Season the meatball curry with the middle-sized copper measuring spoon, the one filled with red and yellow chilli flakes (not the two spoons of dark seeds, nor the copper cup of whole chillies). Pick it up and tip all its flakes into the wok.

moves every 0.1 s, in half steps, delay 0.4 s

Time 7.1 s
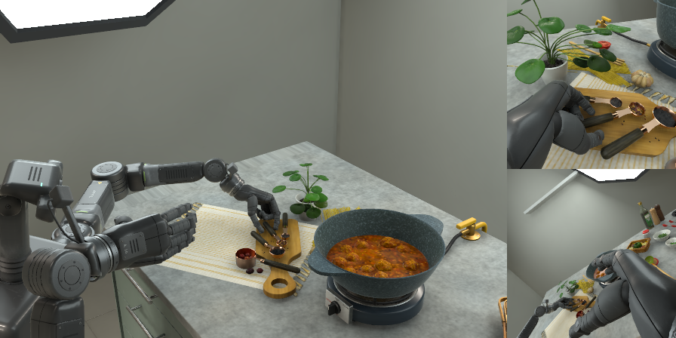C526 R455632473500527596599487503096t515488623i521606624m504606625r487607622l472604602e426694392 L504731626523578442407500463016t515475624i515432625m506456575r490460567l479461559e391700640

Lt499495500i500505500
Lt500496500i501506500
Lt500495500i501506500
Lt499495500i500506500
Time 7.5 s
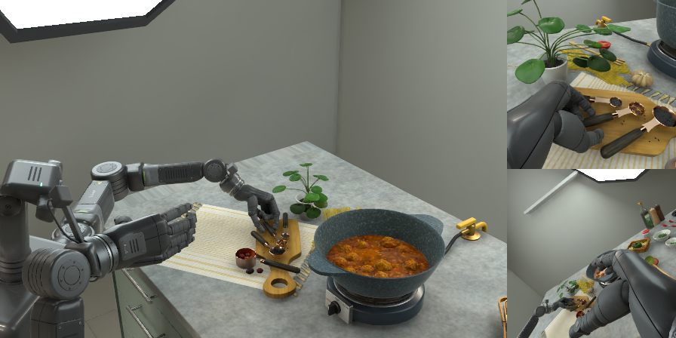C526 R455632472500527596599487503096t515488623i521606624m504606625r487607622l472604602e426694392 L504731626523578442407500463010t515471624i515435626m506456575r490460567l479461559e391700640

Lt500494498i501506498r500500499
Lt501480492i503520491m500500497r500500497l500500498
Lt503468484i506531483
Lt502473489i505525489m500500497r500500497l501500497
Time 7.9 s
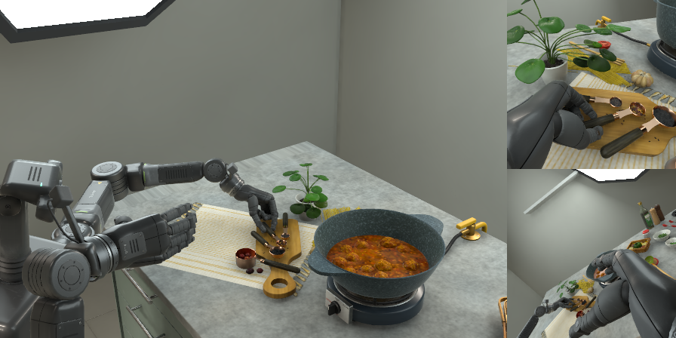C526 R455632473500527596599487503096t515488623i521606624m504606625r487607622l472604602e426694392 L504731626523578442407500463005t516468625i516440626m506456575r490460567l479461559e391700640

Lt501482494i503516494m500500497r500500497
Lt501483494m500500497r500500497l501499498
Lm500500497r500500497l500499498
Lm500500497r500500497l500500498
